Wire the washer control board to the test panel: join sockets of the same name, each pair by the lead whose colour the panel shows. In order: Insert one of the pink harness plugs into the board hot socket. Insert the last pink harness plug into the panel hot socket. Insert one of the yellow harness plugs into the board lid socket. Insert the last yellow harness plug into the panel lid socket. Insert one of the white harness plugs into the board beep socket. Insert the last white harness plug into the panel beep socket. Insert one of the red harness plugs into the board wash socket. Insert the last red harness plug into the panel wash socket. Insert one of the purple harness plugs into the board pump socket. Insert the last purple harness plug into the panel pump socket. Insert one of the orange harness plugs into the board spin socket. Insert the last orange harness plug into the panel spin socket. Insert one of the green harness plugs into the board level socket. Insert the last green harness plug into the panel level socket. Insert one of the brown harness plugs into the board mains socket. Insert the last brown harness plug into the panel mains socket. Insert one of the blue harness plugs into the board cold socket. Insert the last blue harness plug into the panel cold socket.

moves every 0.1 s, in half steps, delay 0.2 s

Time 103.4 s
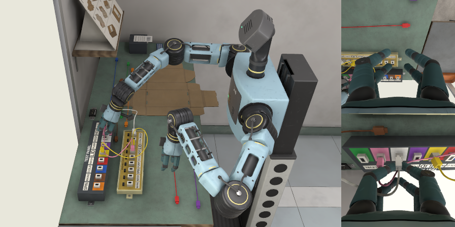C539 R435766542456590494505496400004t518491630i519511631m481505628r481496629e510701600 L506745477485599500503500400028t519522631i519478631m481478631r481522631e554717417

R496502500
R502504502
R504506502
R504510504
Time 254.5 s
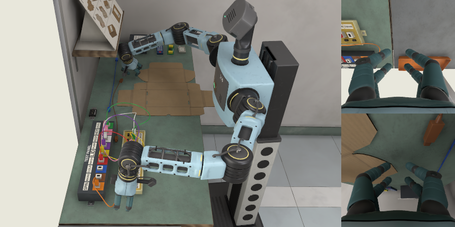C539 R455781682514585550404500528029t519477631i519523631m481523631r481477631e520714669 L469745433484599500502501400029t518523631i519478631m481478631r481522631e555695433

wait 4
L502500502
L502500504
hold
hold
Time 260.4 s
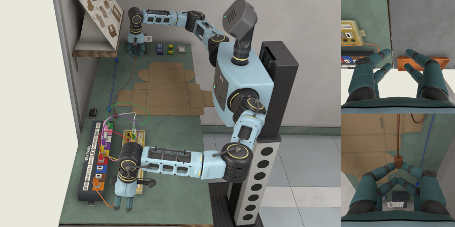C539 R462740662499600503400499497009t518489630i519514631m481505628r481494628e536702679 L469745433485599500502500400029t518523631i519478631m481478631r481522631e555695433

R536394361464500497500
R548398363466500496500
R568406367468500496500
R588412371470500498500
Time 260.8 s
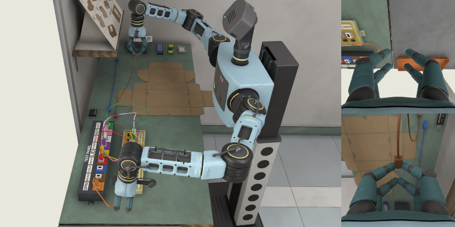C539 R467723640499599483400499497009t518489630i519514631m481505628r481494628e532700677 L469745433485599500502500400029t518523631i519478631m481478631r481522631e555695433

R602418375472500498500
R612424376472500498500
R614434376472500496500
R614446372472500496500 L504500504
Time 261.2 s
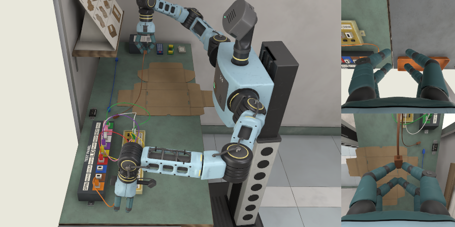C539 R481710619500595469400499497009t518489630i519514631m481505628r481494628e532698677 L469745433485599500502500400029t518523631i519478631m481478631r481522631e555695433

R610466366470500496500e494486496 L510494518500500502500
R606484358468500496500 L517484540498498504500
R598504353466500496500 L533468574498498508500
R586522351464500497500 L546454609500496510500
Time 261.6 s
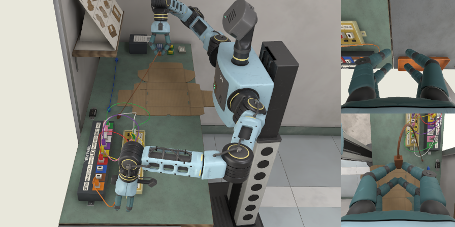C539 R498702598500590456400499498009t518489630i519514631m481505628r481494628e532696677 L470744435484599500503500400029t518523631i519478631m481478631r481522631e556694433

R560546353464500497500 L556442637500496512500
R532568354464500497500 L562436651500494514500
R504588356464500497500 L564434659500494514500
R486600356462498497500e431540453 L566434661500494514500
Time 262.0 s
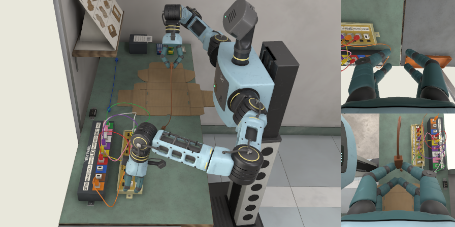C539 R508708574501580441400499498009t518489630i519514631m481505628r481494628e526696674 L477736454477597498505499400029t518523631i519478631m481478631r481522631e562694431

R474606358464498497500 L568432663500496514500
R468608360466496498500 L570432663500496516500e468456516
R458608361468494500500 L570434663502496516500e454446523
R450606361472490500500 L566438661502494514500e437430537
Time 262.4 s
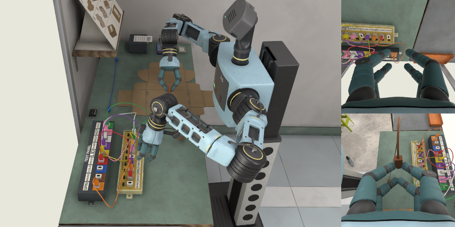C539 R504723551503568427400501496009t518489630i519514631m481505628r481494628e514704665 L487725479469595496508499400029t518523631i519478631m481478631r481522631e560690432

R444604367474488500500 L556450659502494514500
R442598375478488500500 L544464651500496512500
R451582397482492500500 L528484628502496510500
R465562423488494500500 L515496598502498508500
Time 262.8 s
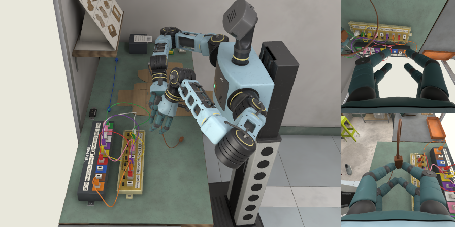C539 R495738530509557419401501489009t518489630i519514631m481505628r481494628e503715650 L496716504461592494512499401029t518523631i519478631m481478631r481522631e549679439

R481538454492498500500 L507504562
hold
L504502514
Rt500509497i500484493m500492496r500508496
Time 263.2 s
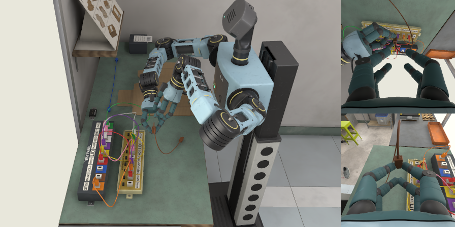C539 R490746520512553416401501487009t518489630i519514631m481505628r481494628e501722641 L497716516458591494513500401029t518523631i519478631m481478631r481522631e541674446

Rt500505499i500490496m500497499r500503499
hold
Rm500497499r500503499
Ri500491497m500497499r500503499
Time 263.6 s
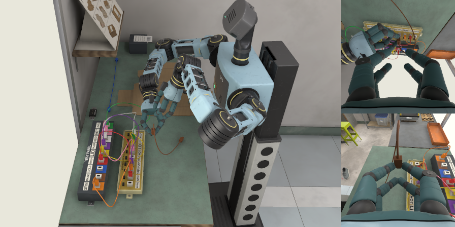C539 R490746520511552416401500487010t518487631i519514631m481506629r481493629e501722641 L497716517458591495513500401029t518523631i519478631m481478631r481522631e541674446

Rt500506498i500492497m500498499r500502499
Rt500505498m500499499
R502502502i500493497r500501499
Rt500504498
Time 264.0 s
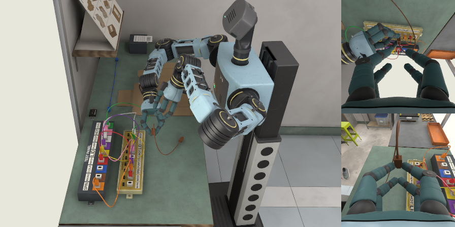C539 R490746520511552416401501487010t518488631i519514631m481506629r481493629e501722641 L497716517458591495513500401029t518523631i519478631m481478631r481522631e541674446

Rm500499500r500501500
Rt500505498i500491497m500498499r500502499
Rt500506498i500490497m500496499r500504499
Rt500507498i500489496m500495498r500505498
L498510498t500497499i500504499m500504499r500496499
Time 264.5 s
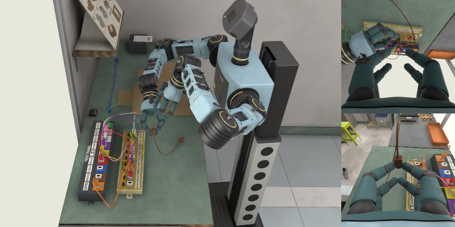C539 R490746520511552416401501487011t518487631i519514631m481507629r481493629e501722641 L497716517458591495513500401029t518523631i519478631m481478631r481522631e541674446

Rm500496498r500504498 L490526496504498502500t500491497i500514496m500514496r500486496
Rt500506498i500490497m500497499r500503499 L478550492506496504500t500496499i500506499m500506499r500494499e502520488
Rt500505498i500491497m500498499r500502499 L466576490508496506500t500491497i500514495m500514495r500486495
L460588489508496506500t500503502i500495502m500494502r500506502
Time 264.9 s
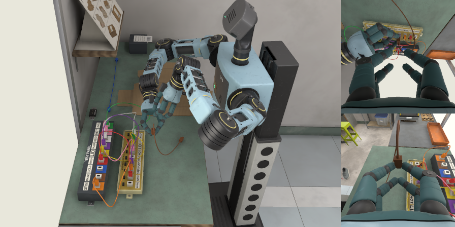C539 R490746520511552416401501487010t518488631i519514631m481506629r481493629e501722641 L495719516457590496514502401015t518516629i519486629m481486629r481514629e541675445

Ri500492497m500499499r500501499 L460590493
L468576496i500491503m500491503
L476556498
L486536500t500495500i500504500m500504500r500496500
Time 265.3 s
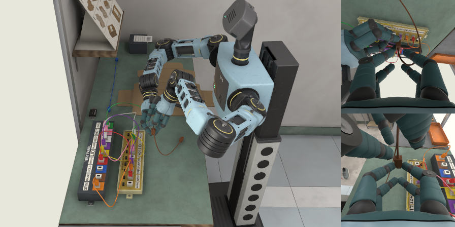C539 R490746520511552416401501487011t518488631i519515631m481507629r481493629e501722641 L489732514456590498515505401020t518519631i519483631m481482631r481518631e539681444

Ri500491496m500498499r500503499 L494520502i500505500r500496500
Rm500497499 L498512502t500494500m500505500r500495500
Lt500495500i500504500m500504500r500496500
Rt500506498 Lt500496500i500504500m500504500r500496500
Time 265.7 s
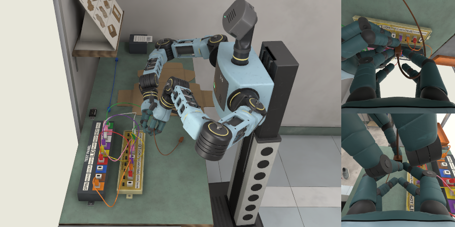C539 R490746520511552416401501487010t518488631i519514631m481507629r481493629e501722641 L487736514455589498515506401012t518514631i519486631m481485631r481515631e538683444

Ri500490497 Lt500495498i500507498m500507498r500493498
Rt500503499i500495498m500498499r500502499 Lt500485492i500522488m500521489r500479489
R502500502t500499500i500499500m500501500r500501500 Lt500477486i500534478m500531479r500469479
R502494510t500498500i500502500m500502500r500498500 Lt500481489i500530481m500523485r500477485
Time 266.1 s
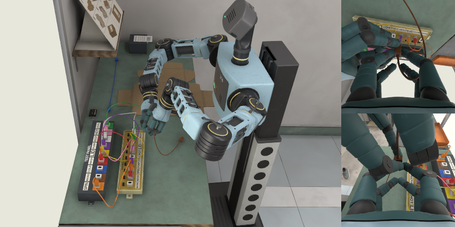C539 R490746520511552416401501487011t518488631i519515631m481506629r481493629e501722641 L487737514455589498515506401007t518511631i519488631m481493629r481507629e538684444

R500488524500500502500t500496500i500504500m500504500r500495500 Lt500482491i500530483m500521487r500479487
R497478548504496506500t500493500i500508500m500509501r500491501 Lt500481491i500530482m500522487r500478487
R495470578508490514500m500510502r500490502 Lt500481490i500532480m500523485r500477485
R493472600516482526500t500494500i500505500m500510502r500491502 L502506494t500473483i500541468m500533474r500467474
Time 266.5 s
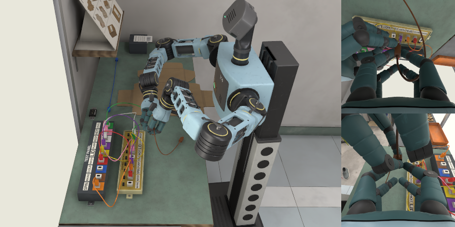C539 R490744523511553416401500487020t518483631i519519631m481510629r481489629e502721644 L487737514455589498515506401006t518510630i519488630m481495628r481505628e538684444

R492482614525472540500t500497500i500501500m500507501r500493501e527452564 L500518482500502500500t500471480i500543464m500535470r500465470
R494492618533464552500i500499500m500505501 L497538460498504500500t500470480i500543463m500535469r500465469
R496500620539458559500 L491564430496508498500i500544463
R496504620543454561500 L481582408494510498500m500535469
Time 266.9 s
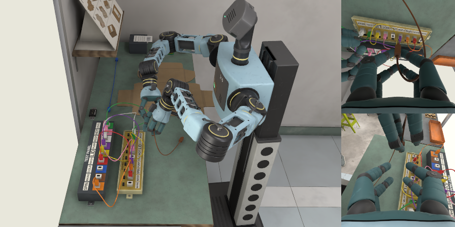C539 R488741537510561422404487477029t518478631i519523631m481520631r481480631e505717652 L487738513455589498515506401005t518509629i519488630m481495628r481505628e539684443

R496506620545450559500r500499500 L470594392494512496500e565550457
R494506620547446555500m500501500 L452594389494512498500e552542469
R494508622549444551500 L434590395494512498500e530528482
R494508622551440547500 L423580411494510498500e500524498
